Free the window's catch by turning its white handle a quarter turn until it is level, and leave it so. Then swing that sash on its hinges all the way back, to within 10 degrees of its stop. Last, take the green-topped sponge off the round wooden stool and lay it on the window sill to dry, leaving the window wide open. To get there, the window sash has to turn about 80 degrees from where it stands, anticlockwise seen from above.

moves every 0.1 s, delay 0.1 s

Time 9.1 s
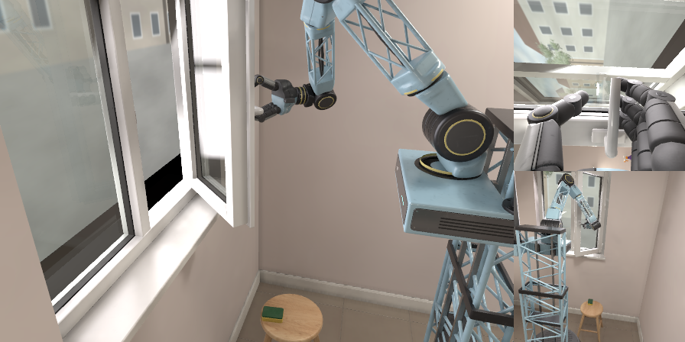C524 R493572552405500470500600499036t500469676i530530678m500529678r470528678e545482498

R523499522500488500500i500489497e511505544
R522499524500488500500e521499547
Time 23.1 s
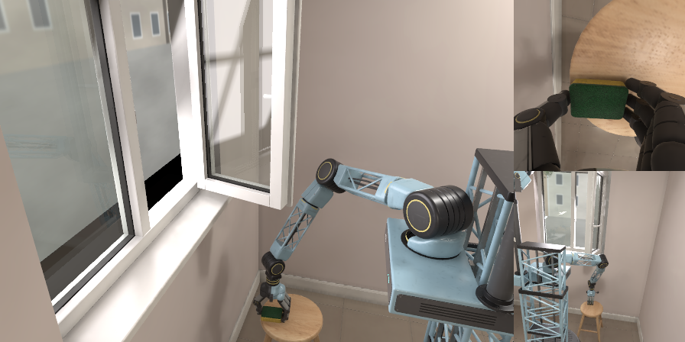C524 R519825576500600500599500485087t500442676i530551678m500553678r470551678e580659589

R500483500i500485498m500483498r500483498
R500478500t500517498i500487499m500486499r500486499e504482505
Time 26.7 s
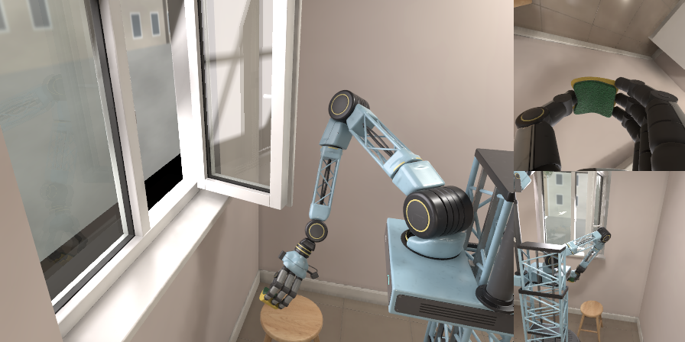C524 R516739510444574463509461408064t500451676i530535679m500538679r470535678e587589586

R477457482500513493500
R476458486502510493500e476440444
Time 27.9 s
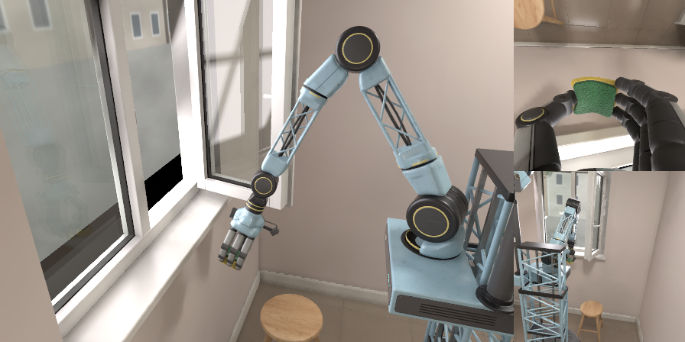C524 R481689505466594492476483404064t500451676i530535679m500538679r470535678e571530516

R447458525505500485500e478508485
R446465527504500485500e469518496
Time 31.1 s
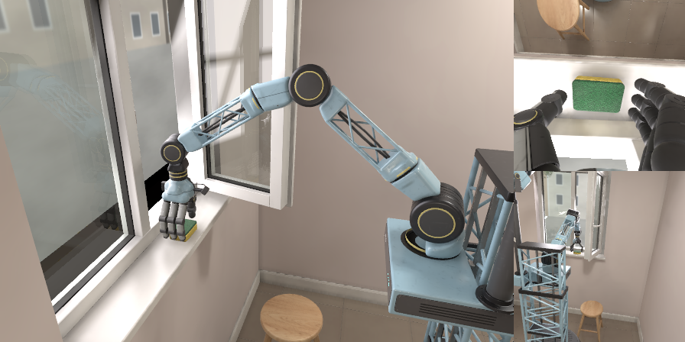C524 R437673527500600501473500404120t500428676i530570678m500571678r470571678e540554515

R522460494
R532462491
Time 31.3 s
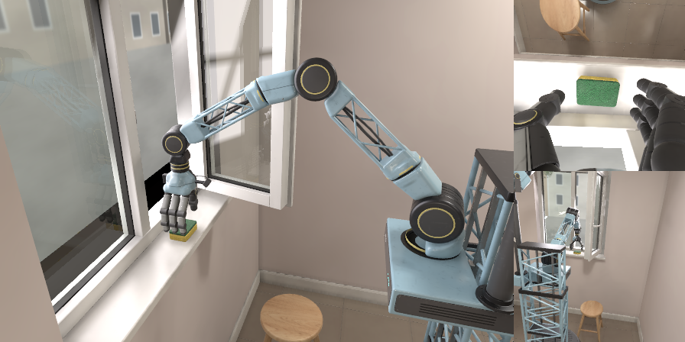C524 R440665526500600501473500404124t500426676i530573678m500573678r470573678e544550514

R538467489
R541476488
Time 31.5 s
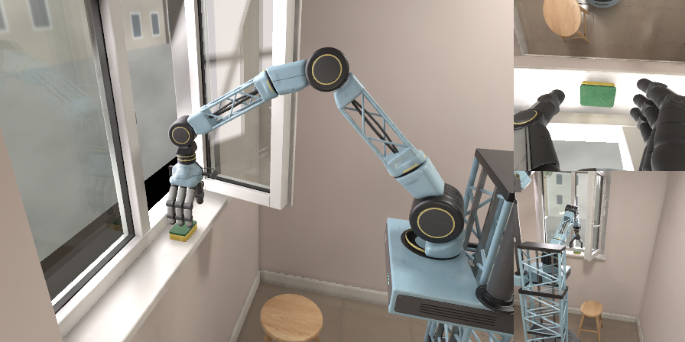C524 R447658525499600501473501404124t500425676i530573678m500573678r470573678e550543512

R540483489
R532490491
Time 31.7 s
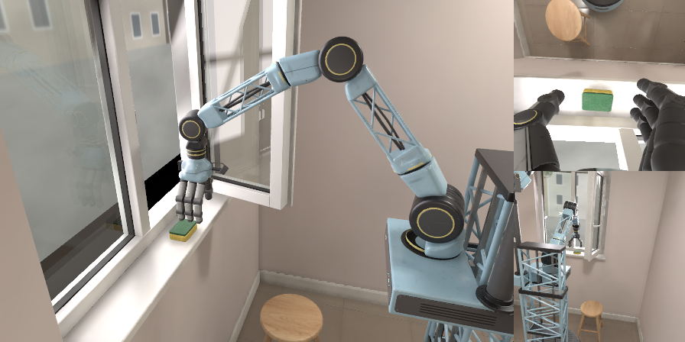C524 R456653522499600501473501404125t500425676i530573678m500573678r470573678e558536510

R521494494
R510498497
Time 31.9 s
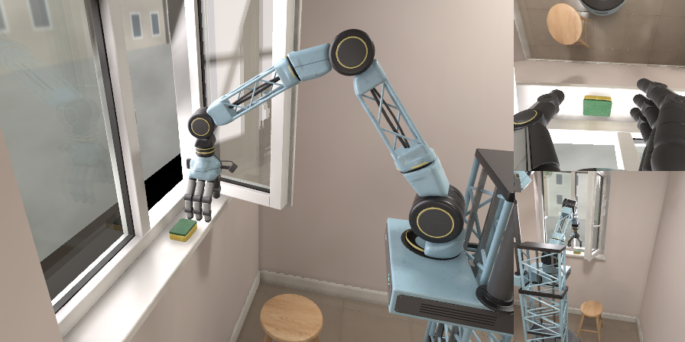C524 R462651520499600501473501404125t500425676i530573678m500573678r470573678e564531508

hold
hold
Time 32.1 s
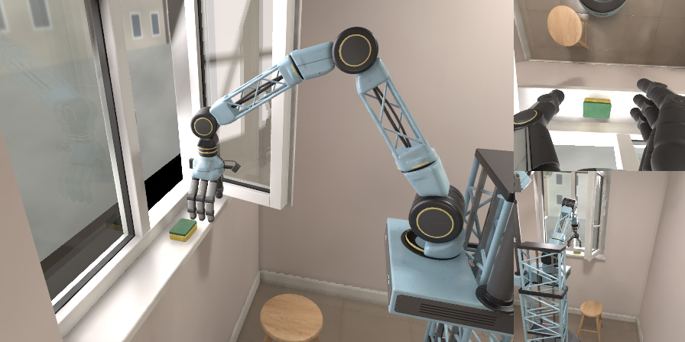C524 R463651520500600501473501404125t500425676i530573678m500573678r470573678e566530507

hold
hold
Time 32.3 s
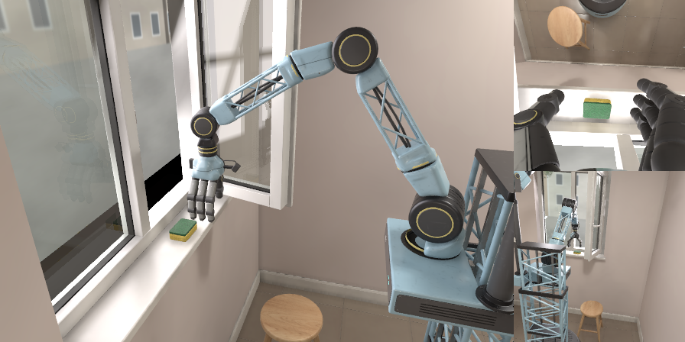C524 R463651520500600501473501404125t500425676i530573678m500573678r470573678e566530507

hold
hold
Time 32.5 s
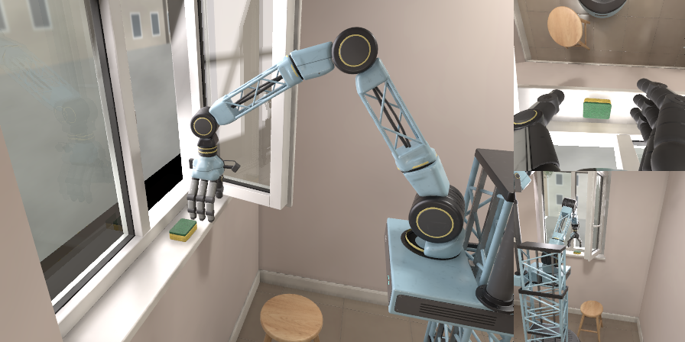C524 R463651520500600501473501404125t500425676i530573678m500573678r470573678e566530507

hold
hold
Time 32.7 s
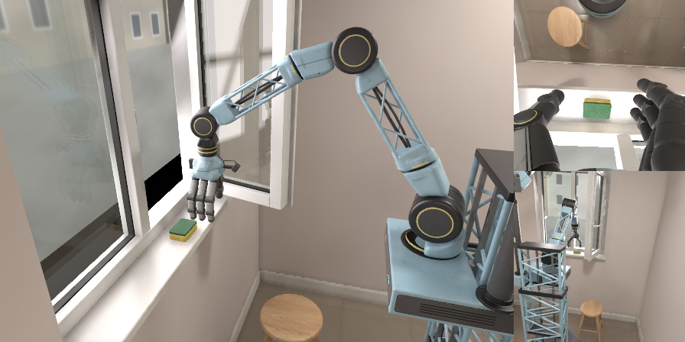C524 R463651520500600501473501404125t500425676i530573678m500573678r470573678e566530507

hold
hold
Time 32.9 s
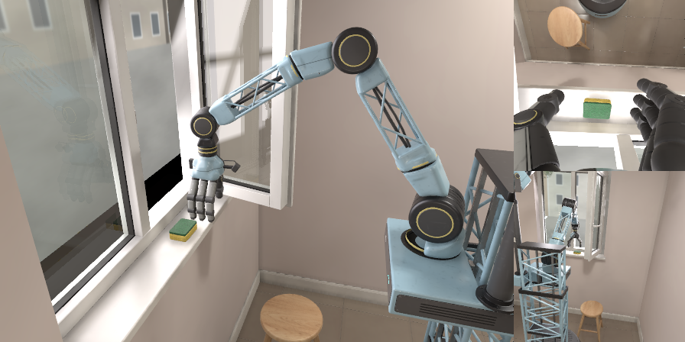C524 R463651520500600501473501404125t500425676i530573678m500573678r470573678e566530507

done
